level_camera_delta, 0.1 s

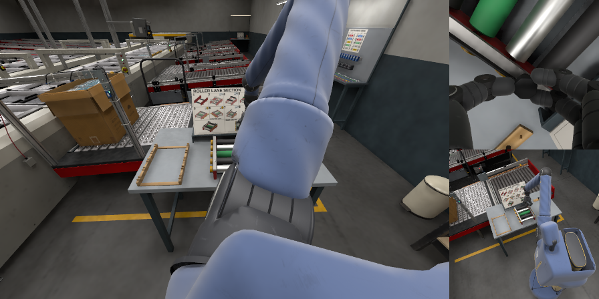R 140 556 853, 0 100 0, -60 0 80, 17, tips 0 -22 157, 15 17 159, -15 19 159. Base. Head -74 37. Camera 655, 0 60 80, 100 0 0

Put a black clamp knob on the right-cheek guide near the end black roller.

R498500499500511500499t500499500i500501500m500501500 B500500500 E500500
